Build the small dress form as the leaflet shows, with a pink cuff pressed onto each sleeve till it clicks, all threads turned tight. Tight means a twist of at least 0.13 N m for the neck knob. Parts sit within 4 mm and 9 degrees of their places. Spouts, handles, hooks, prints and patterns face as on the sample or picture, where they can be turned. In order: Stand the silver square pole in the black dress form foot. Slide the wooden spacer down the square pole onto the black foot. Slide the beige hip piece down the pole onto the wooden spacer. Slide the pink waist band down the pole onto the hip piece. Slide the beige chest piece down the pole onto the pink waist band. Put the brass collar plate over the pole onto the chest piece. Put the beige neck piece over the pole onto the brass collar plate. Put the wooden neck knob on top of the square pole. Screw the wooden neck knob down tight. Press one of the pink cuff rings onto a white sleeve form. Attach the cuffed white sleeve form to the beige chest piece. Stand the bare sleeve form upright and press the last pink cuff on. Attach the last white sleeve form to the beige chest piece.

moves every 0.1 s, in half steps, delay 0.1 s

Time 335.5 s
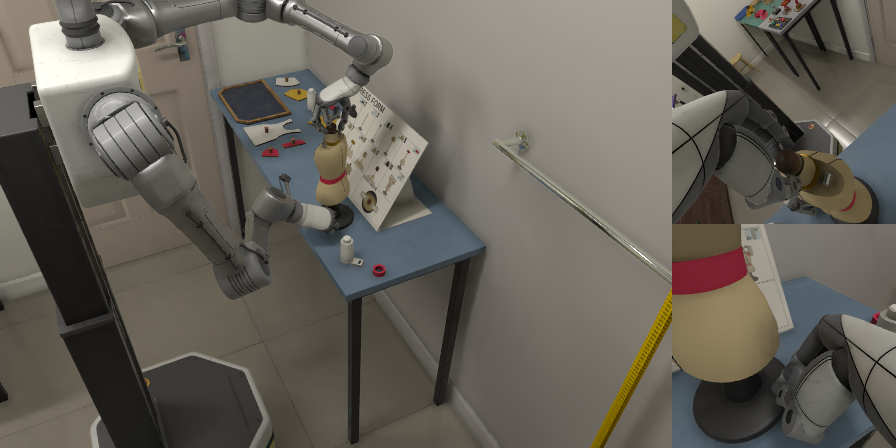C540 R490767580520578559595499469000t522547587i519550634m507547580r489543572e445711474 L495695594500600500597500523033t515474634i525422636m507426635r489455565e444618625

Ri498507502 L499490498t499504500i501497499m500495500r500501504
L499482498t499506500i500496500m500494500r500500503
L497470499i500497500m500495500
L497462499e499474498
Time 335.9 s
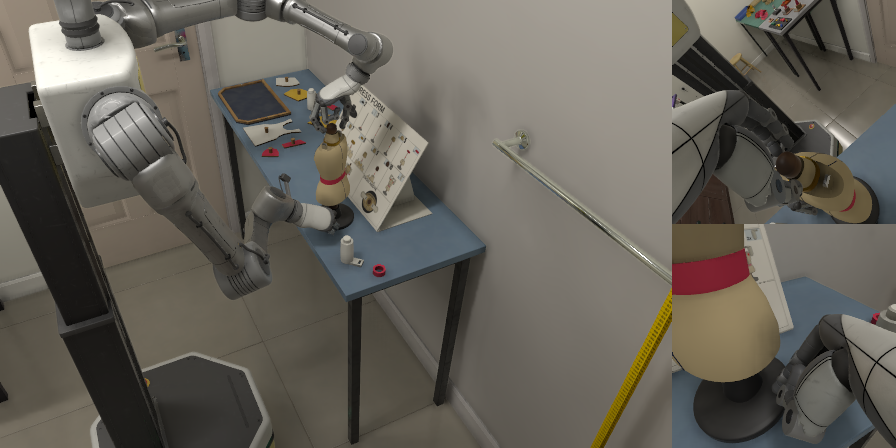C540 R490767580520578559595499469000t522548587i519551634m507547580r489543572e445711474 L495693593500600500597500523040t514477634i526420635m507421635r489457570e444617625

L499464498
L499474498
L499486498
hold
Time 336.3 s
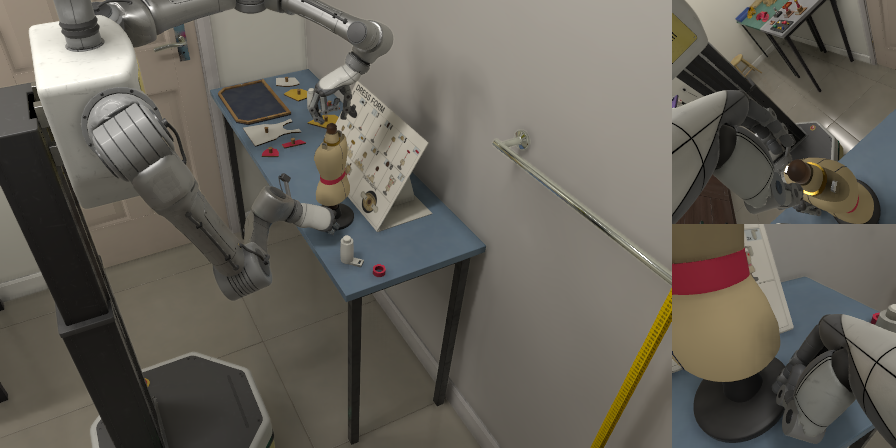C540 R490767580520578559595499469000t522548587i519552634m507547580r489543572e445712474 L495686594501600500597499523044t514480634i526419636m507419635r489457571e444612626

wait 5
L499500498
hold
hold
Ri498507502
hold
R498498497
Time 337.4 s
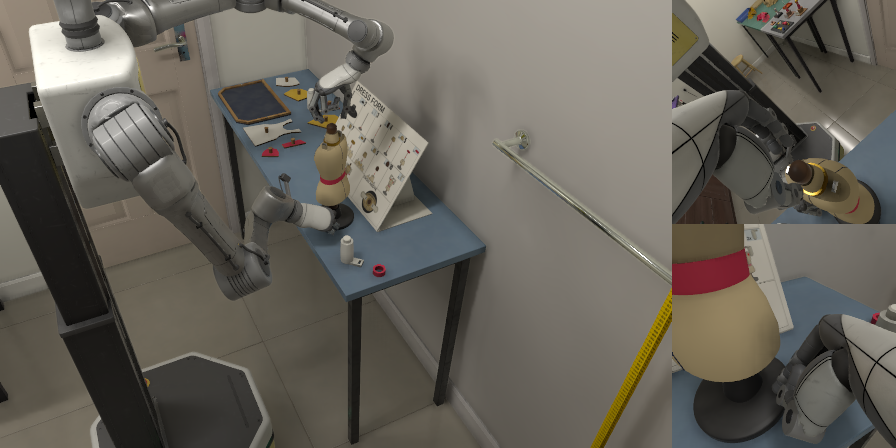C540 R490767580520578559595499469000t522548587i519552635m507547580r489543572e445712473 L495686594500600500597500523044t514480634i526419636m507419635r489457571e444612626

R498486492
R496468481e509498480
R491452473i500497499e511498468
R485442463i501494498e506500459
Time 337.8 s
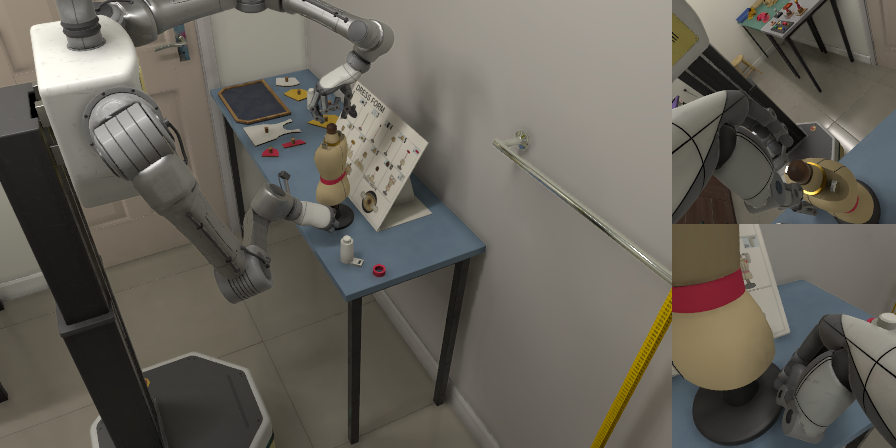C540 R490763578520579558595500469000t522548587i517558636m507547580r489543572e446712471 L495686594500600500597500523044t514480634i526419636m507419635r489457571e444612626

R484440458e502502457
R487452466
R492470479i500499500
R497486490
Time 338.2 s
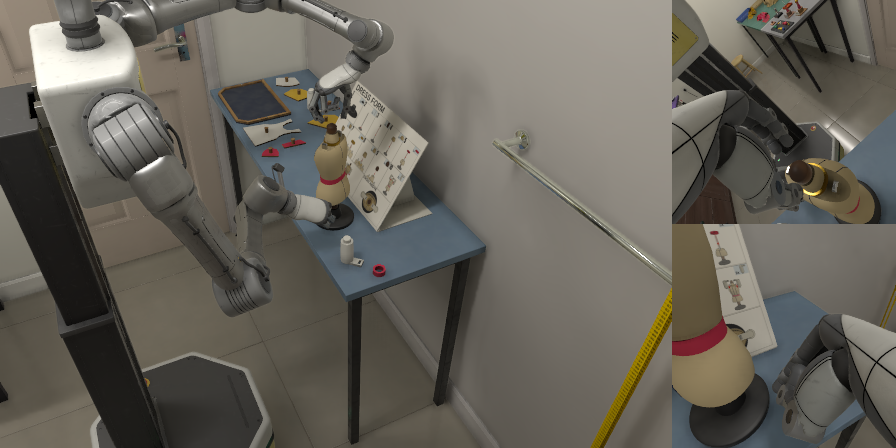C540 R487752570519579559595500469000t522548587i518552634m507547580r489543572e446712462 L495686593500600500597500523044t514480634i526419636m507419635r489457571e444612626

R498494497
hold
hold
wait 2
R497500499
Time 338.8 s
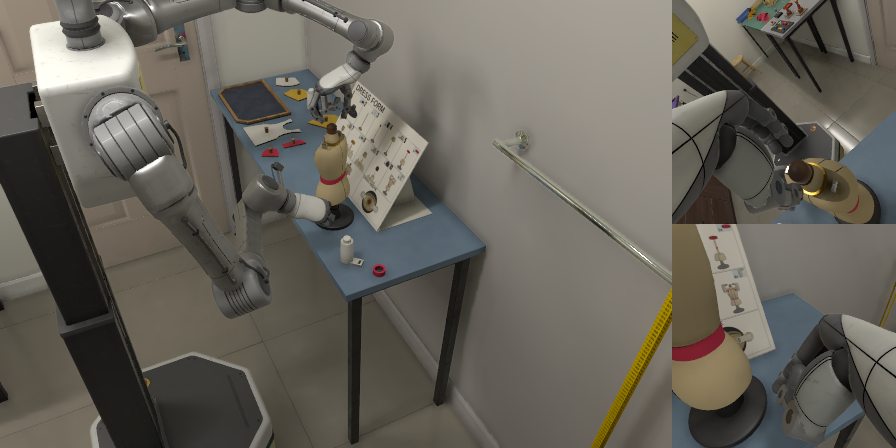C540 R487751570520579558595500469000t522548587i519552635m507547580r489543572e446713461 L495686594500600500597500523044t514480634i526419636m507419635r489457571e444612626

hold
hold
R497498499
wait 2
L496506489
L494518478
L491534457
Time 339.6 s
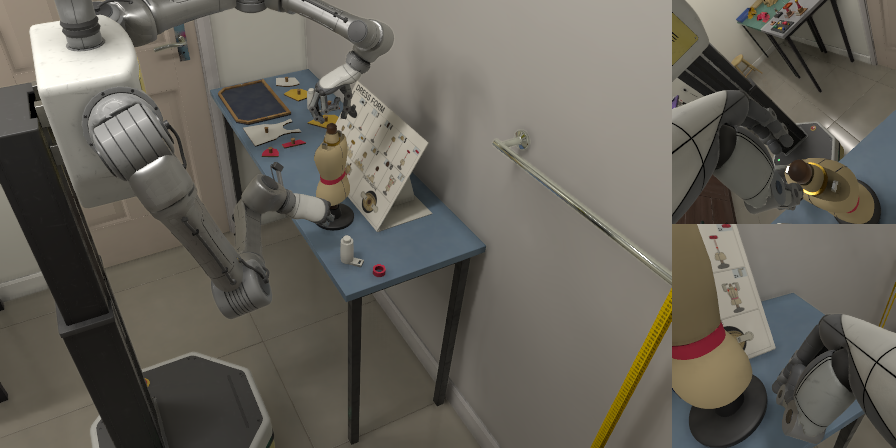C540 R487751570520579558595500469000t522548587i519552635m507547580r489543572e446713461 L495687592500600500597500523044t514480634i526419636m507419635r489457571e444613625

L486548438502500499500
L482560427
L480564419e524540462
L479566417500500500500e524538458
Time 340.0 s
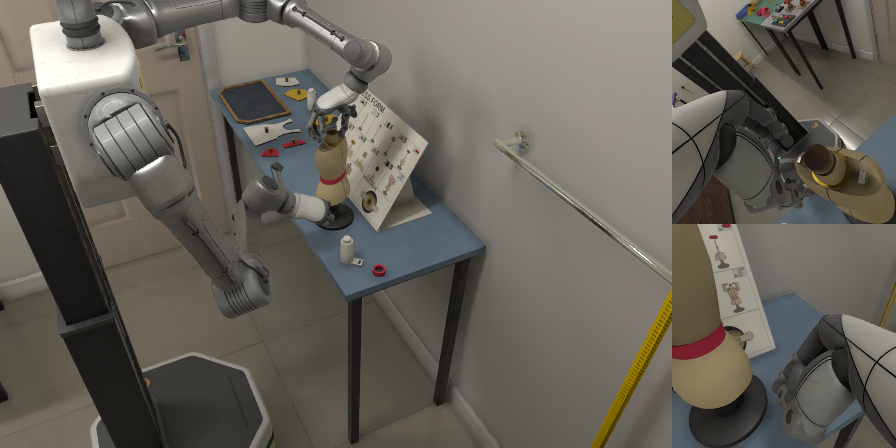C540 R487751570520579558595500469000t522548587i519552635m507547580r489543572e446713461 L492698580500600501597499523044t514480634i526419636m507419635r489457571e448621620

L477562418
L475558422
L475552431497500499500
L482536450
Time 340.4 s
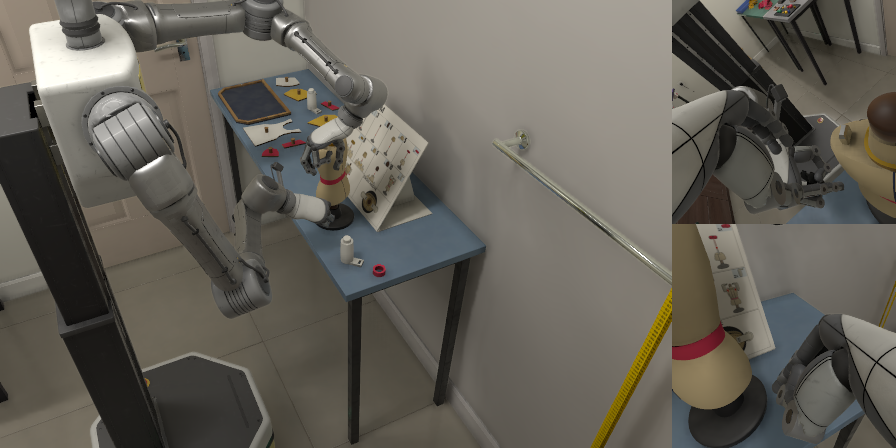C540 R487751570520579558595500469000t522548587i519552635m507547580r489543572e446712461 L489710564500600501597500523044t514480634i526419636m507419635r489457571e451627614

L489522469
L494508485
hold
hold
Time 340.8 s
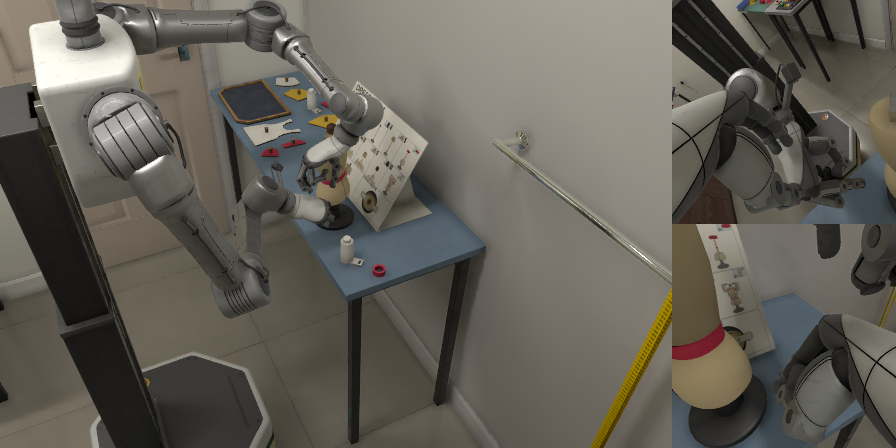C540 R487751570520579558595500469000t522548587i519552635m507547580r489543572e446712461 L487716557500600501597500523044t514480634i526419636m507419635r489457571e452631610

hold
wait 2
L497498502
hold
hold
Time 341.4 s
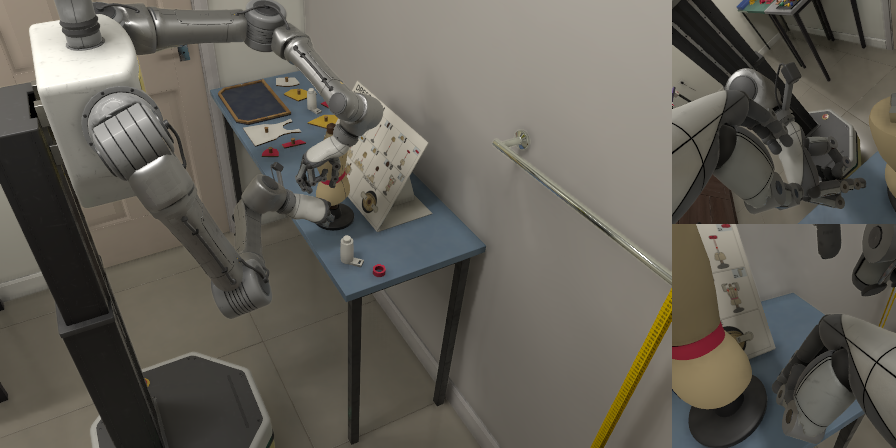C540 R487751570520579559595500469000t522548587i519552635m507547580r489543572e446712461 L487716557501600500597499523044t514480634i526419636m507419635r489457571e452631610

hold
B500502498
B499509490
B498520479
B497531467
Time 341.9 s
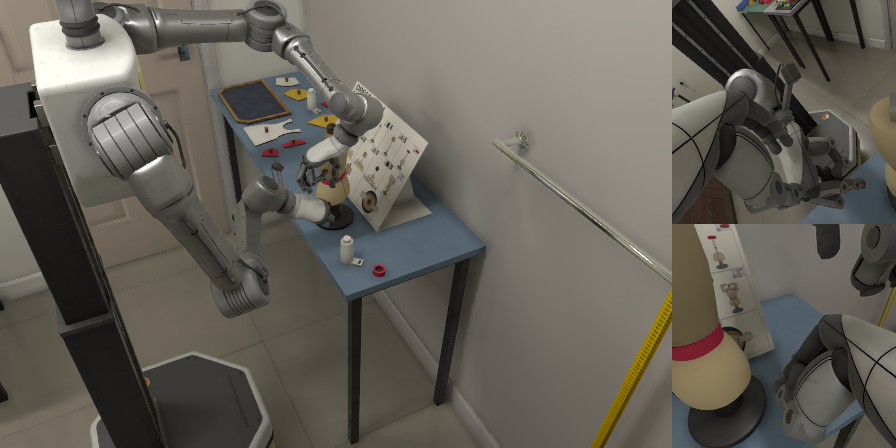C540 R487751569520579558595500468000t522548587i519552635m507547580r489543572e445712462 L487716556500600500598500522044t514480634i526419636m507419635r489457571e453631611

B497541456
B497549447
B497556440
B497562434
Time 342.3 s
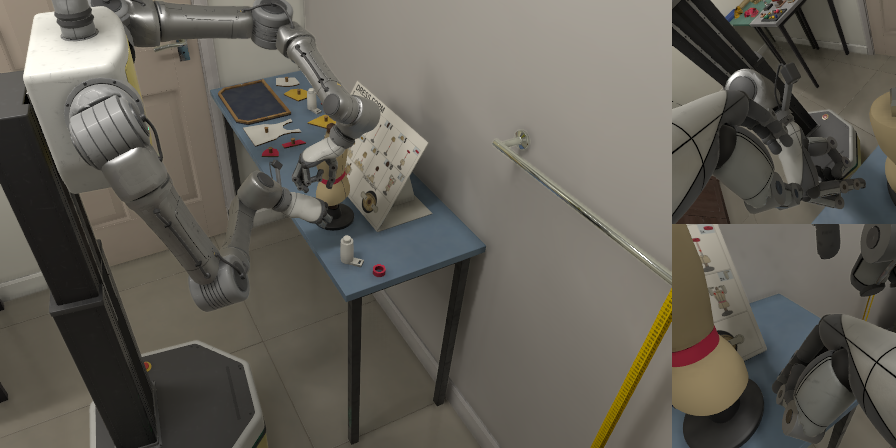C540 R486751569527579555590500456000t522548587i519552635m507547580r489543572e431712467 L484716557501600500600499510044t514480634i526419636m507419635r489457571e457631615

B498566428
B498569425
B497570425
B497568427
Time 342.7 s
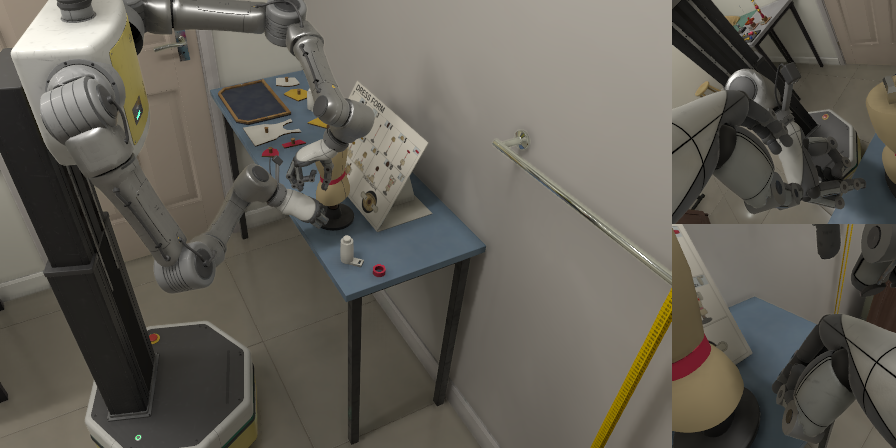C540 R486751569538579549579500439000t522548587i519552635m507547580r489543572e411712480 L481716557501600500599499489044t514480634i526419636m507419635r489457571e467631619

B497565430
B497561434
B497555440
B498548448
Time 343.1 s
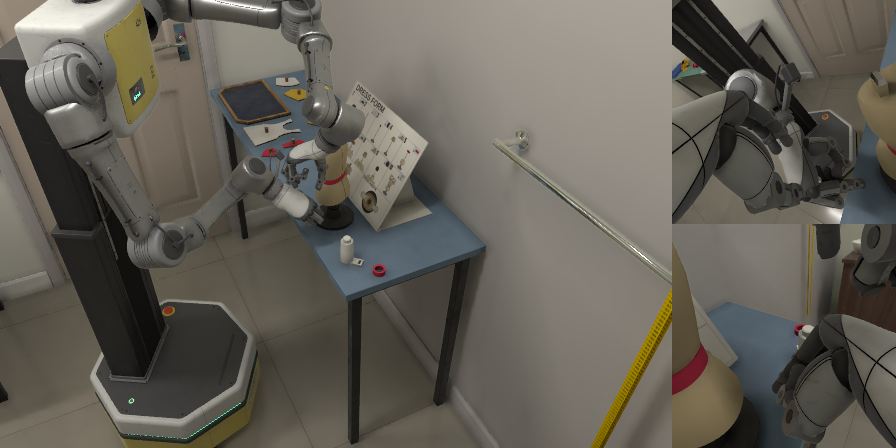C540 R485751569547579540565500424000t522548587i519552635m507547580r489543572e393712498 L478716559501600500595499469044t514480634i526419636m507419635r489457571e476631622

B498539457
B498529468
B498519480
B499509491
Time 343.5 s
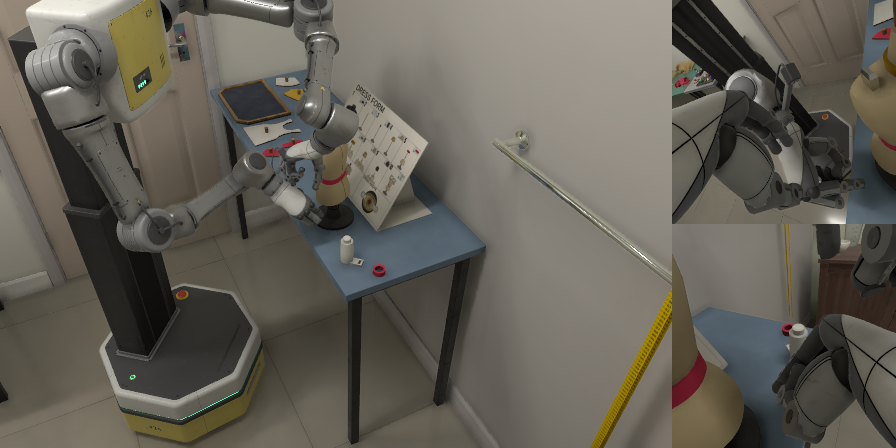C540 R485751569552579533554500416000t522548587i519552635m507547580r489543572e385712510 L476716560500600500590499457044t514480634i526419636m507419635r489457571e483631622

hold
hold
hold
R499498503
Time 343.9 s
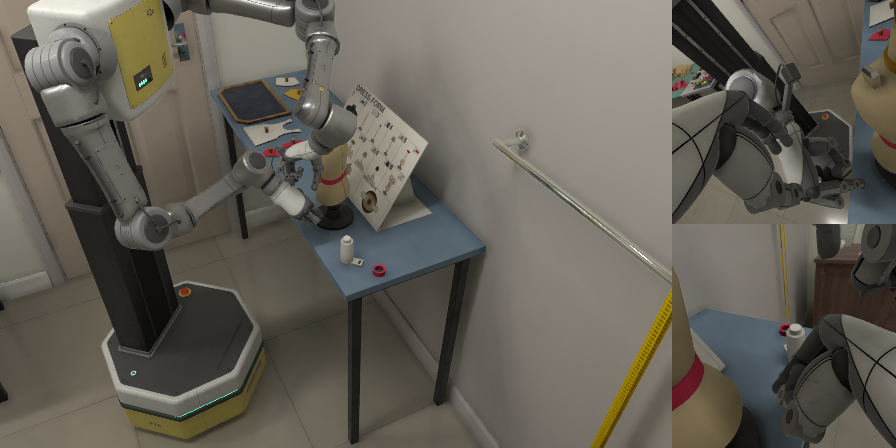C540 R484751569552579532553500415000t522548587i519552635m507547580r489543572e384712512 L476716559501600500589499455044t514480634i526419636m507419635r489457571e484631622

hold
hold
hold
L497498499
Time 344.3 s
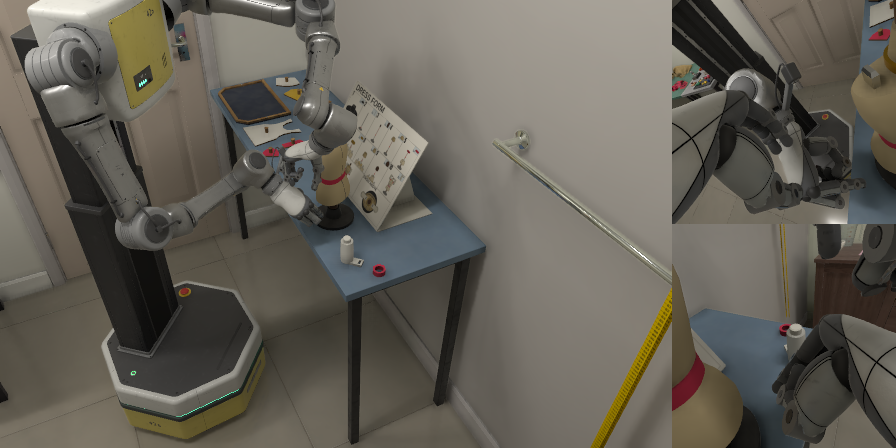C540 R484751569552579532553500415000t522548587i519552635m507547580r489543572e384712512 L476716560501600500589499455044t514480634i526419636m507419635r489457571e484631623

hold
hold
Rt500500502i500502501
Rt498499517i499516504m499500510
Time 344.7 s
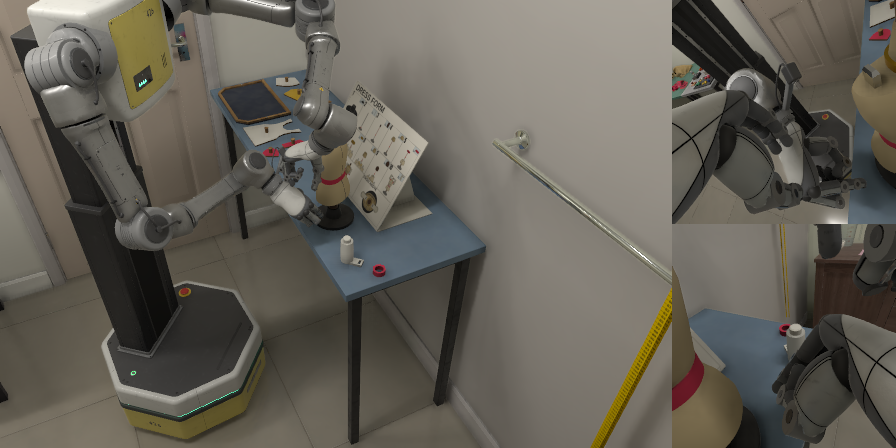C540 R484751569552579532553500415000t522548587i519552635m507547580r489543572e384712512 L476716559501600500589499455044t514480634i526419636m507419635r489457571e484631622

Rt494484539i500535505m498512534
Rt489455544i502550501m499535549
Rt489449527i505542497m501559540
Rt493460506i507526496m502545519
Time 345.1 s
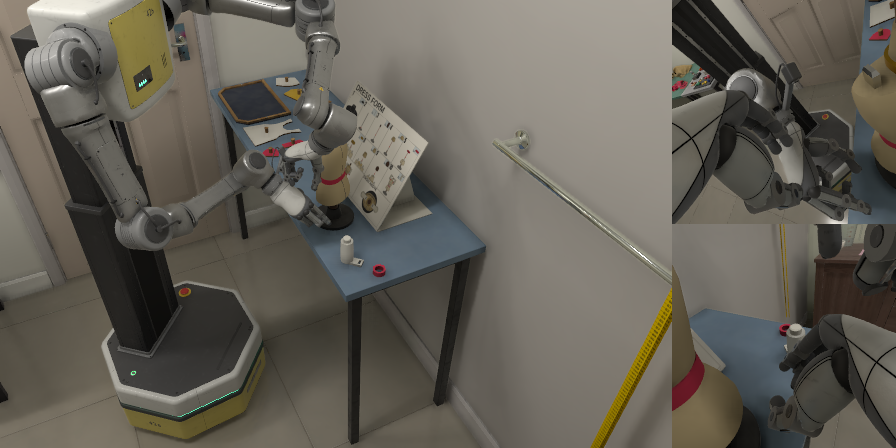C540 R484751569552579532553500415067t512508636i520602638m505582632r489543572e384712512 L476716559501600500589499455044t514480634i526419636m507419635r489457571e484631622

Rm502528503
Rt499493498m500513500
Rm500508500
hold
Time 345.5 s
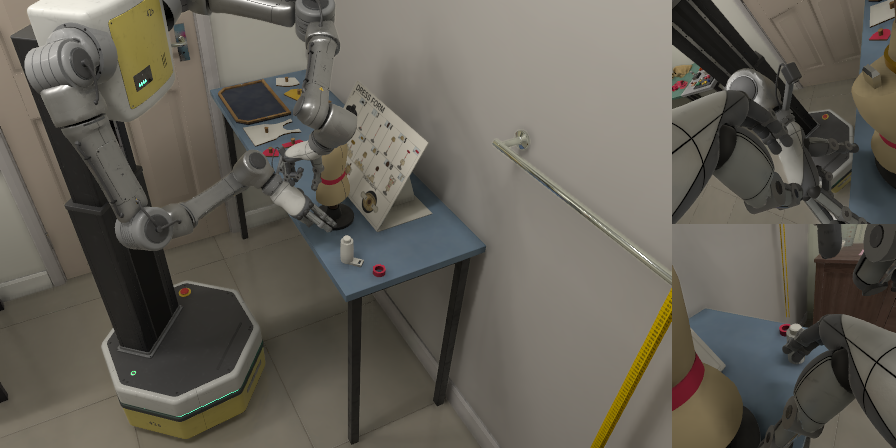C540 R484751569552579532553500415103t509491633i525612635m507611636r489543572e384712512 L476716559501600500589499455044t514480634i526419636m507419635r489457571e484631622

Rt501505501i500494501m500495500 L497494502
Rt501509501i500490501m500491500 L497482502
Rt502511501i500489501m500489500 L496462505
Rt502510500i500490500m500490500 L492436507
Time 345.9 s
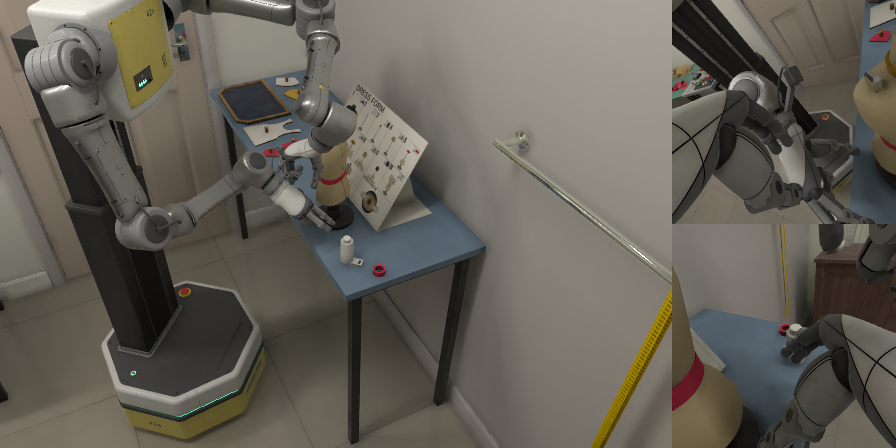C540 R484751569552579532553500415091t510497634i525604636m507606636r489543572e384712512 L476714560501600500589499455044t514480634i526419636m507419635r489457571e484631623

R501498497498500501500t502510500i500490500m500490500 L489414509e509444518
R510500489496498505500t502510500i500490500m500489500e506498499 L487402513e507436519
R525500476491496508500t500503500i501500500m500499500e530486487 L480398517e505438525
R544502457485494514500t501516499i500494500m500493499r500500498e551476477 L470402527e504440535
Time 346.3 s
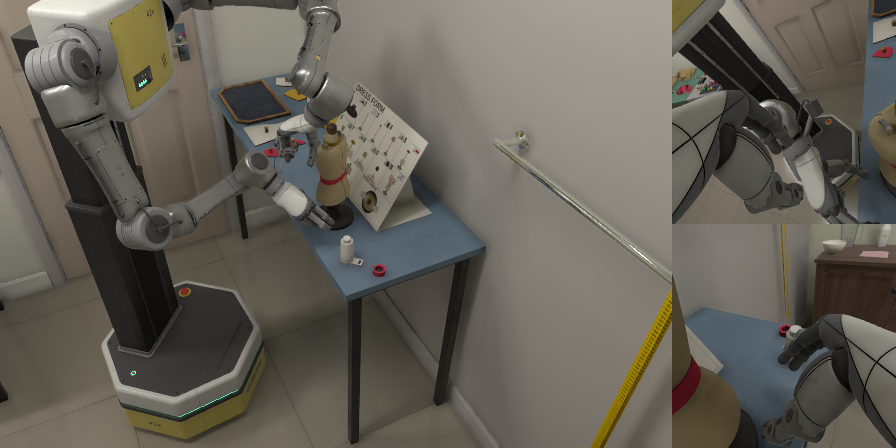C540 R487751567550581531554499416066t512510634i526592636m507592636r489543572e386711511 L473693562501600499589499455044t514480634i526419636m507419635r489457571e486616629

R561502438481492518500t500501500i500498500m500497500r500500499e565468473 L456416540e503446545
R569502429481490523500t500501500i500496500m500496500e570462472 L442436555e504456554
R572496425481490523500r500500501e572456473 L429460565e503468559
R572490425481492523500e575452477 L422480572e501480560
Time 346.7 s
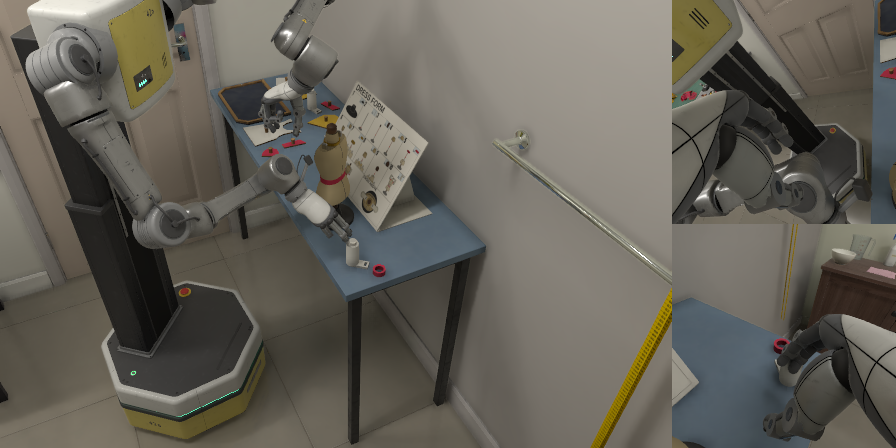C540 R499753554537590523559496420059t513514634i526589636m507589635r489543571e396706507 L464680570502600499589498455044t514480634i526419636m507419635r489457571e487608637

R572486422484492524500 L420502573e501494556
R572482422487492522500 L424522571e501510548
R568484427491494520500 L430546563e502526538
R561494438493494516500 L444568550
